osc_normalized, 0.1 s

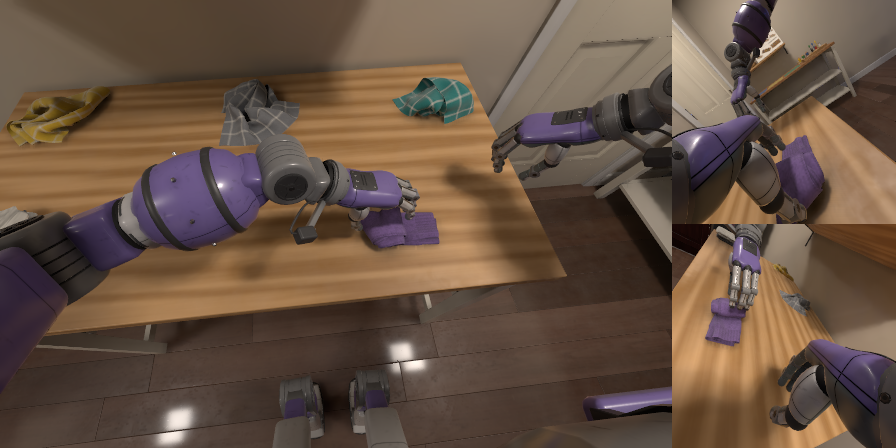R 441 -371 882, -1 0 -100, 58 82 0, 29, tips 15 25 124, 21 69 125, 4 69 125, -12 70 121. L 373 -115 855, 3 -26 -97, -8 96 -26, 78, tips 15 0 124, 21 -93 125, 4 -93 125, -13 -94 121. Base. Head -6 63. Camera 146 -6 1301, 45 -4 -89, -10 -100 0

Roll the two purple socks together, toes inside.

[0.000, 0.000, 0.000, 0.000, 0.000, 0.000, 0.39, 0.000, 0.000, 0.000, 0.000, 0.000, 0.000, 0.000, 0.000, 0.000, 0.000, 0.000, 0.000, 0.000, 0.001, -0.027, 0.000, 0.000, 0.000, -0.62, 0.000, 0.000, 0.000, 0.000, 0.000, 0.000, 0.000, 0.000, 0.000, 0.000, 0.000, 0.000, 0.000, 0.000, 0.000, 0.000, 0.000]
